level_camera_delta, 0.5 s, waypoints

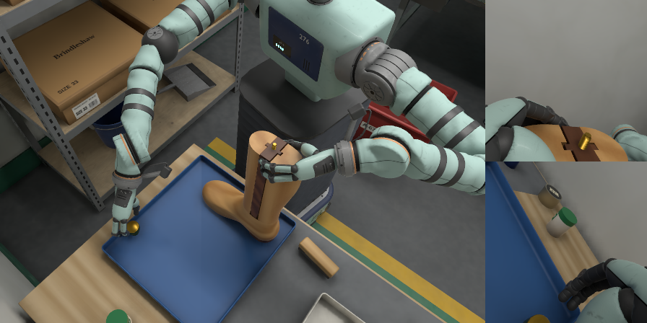R -225 863 376, -1 100 0, -32 -1 -95, 43, tips 13 12 104, 18 67 105, 4 68 105. L 93 585 400, -71 40 58, 63 -1 78, 50, tips 13 -8 104, 19 -70 105, 4 -71 105. Camera 934, 5 84 55, 100 -6 0

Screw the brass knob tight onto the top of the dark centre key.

R496504499501501499501t500500500i500500500m500500500 L500500500500500500486t503461488i499525495m499515497
